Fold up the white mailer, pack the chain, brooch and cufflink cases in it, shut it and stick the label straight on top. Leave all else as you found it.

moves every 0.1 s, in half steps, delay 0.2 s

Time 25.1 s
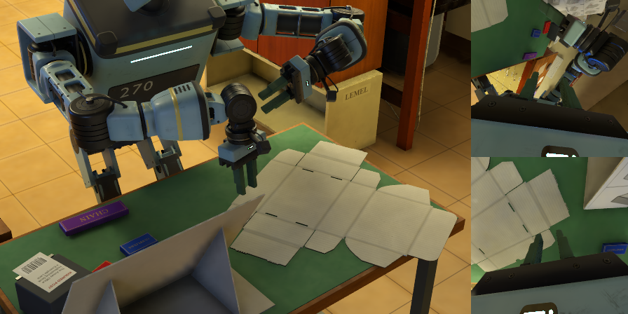C532 R509746619510599494433502426028e427698612 L518713659420534451486410460043e578706760

L585584554531496449500e499476524
L589570554529494453500e497482522
L589558554529494457500e498488518
L585548554527492459500e498488518
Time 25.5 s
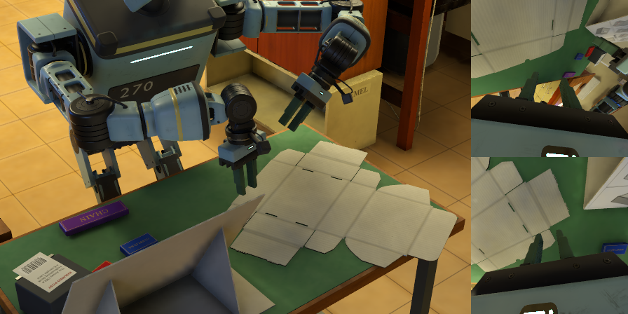C532 R509747619510599494433502426028e427698612 L536737672445577467450438439043e578702765

L581538552525490463500e498490518
L575528550523490467500e498490518
L567520546521490471500
L557514540517490472500
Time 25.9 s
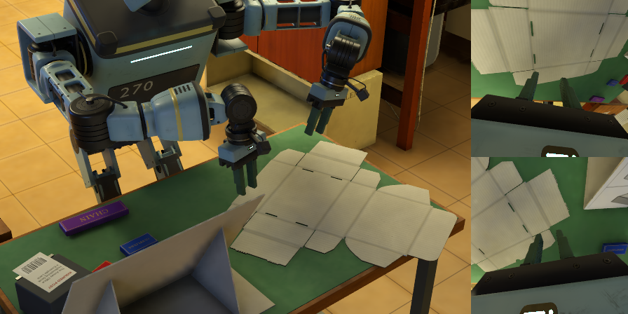C532 R509747619510599494433502426028e427698612 L554748684472594483441469426043e577699770

L549512533515492476500
L539508529512494482500
L531504525510494486500
L522502519506496490500
